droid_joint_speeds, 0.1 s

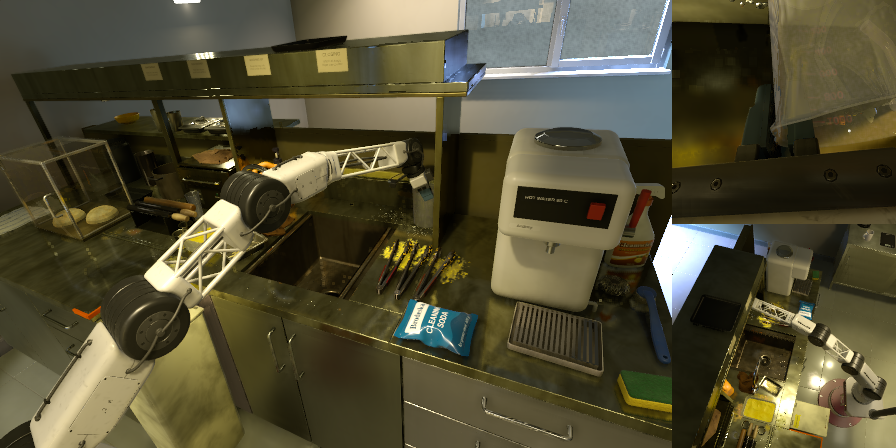R joints 26 54 5 43 -21 63 63, 1127 -605 1007, 11 -41 -91, 99 16 4, 9. Camera -130 -727 1620, 81 32 -49, 31 -94 -11

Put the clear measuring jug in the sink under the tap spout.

[-0.03, -0.14, 0.03, 0.12, 0.01, -0.01, -0.06, 1.00]
